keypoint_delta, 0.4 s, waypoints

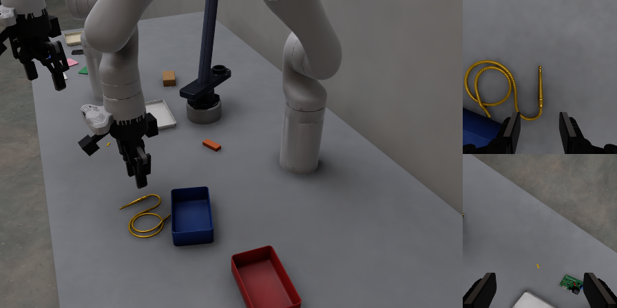R -394 394 820, 0 100 0, -84 0 55, 85. L -202 548 697, 0 100 0, -55 0 83, 41. Camera 1430, 0 59 81, 100 1 0

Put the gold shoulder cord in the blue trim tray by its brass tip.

R500500500 L492531495512499483489499518
